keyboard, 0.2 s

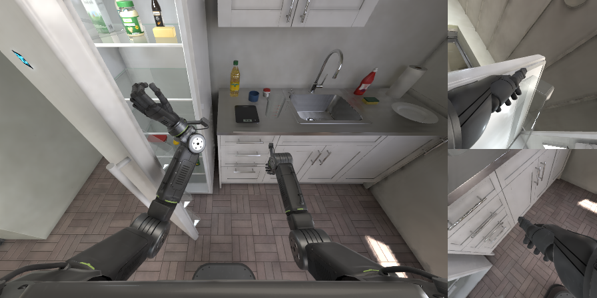R 200 655 455, -60 72 35, 80 54 26, 0, tips 54 80 67, 20 68 88, 4 71 93, -11 66 89, -27 57 76. L -190 185 393, -29 -66 69, 47 53 70, 0, tips 54 -80 67, 19 -68 88, 4 -70 93, -11 -66 89, -27 -58 76. Base. Head 0 49. Camera 756, 0 75 66, 100 0 0

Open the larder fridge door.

L> a29 r1 s20 i1 q1 l2
